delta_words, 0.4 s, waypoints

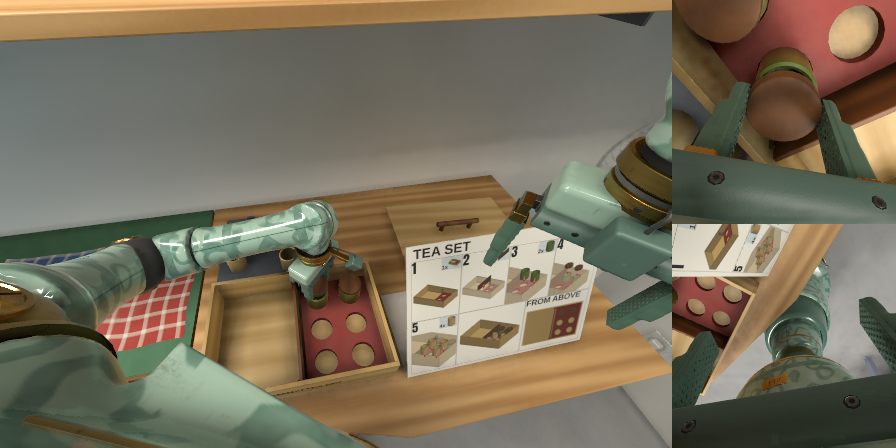R 231 252 143, -1 100 0, 80 1 -61, 110. L -44 550 307, -1 100 -1, -55 -1 -84, 52. Base. Head 25 48. Camera 641, 0 74 67, 100 0 0

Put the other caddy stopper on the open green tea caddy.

R right 0 L left 1 down 5 near 1 tipaway 0 close 7 B500500500
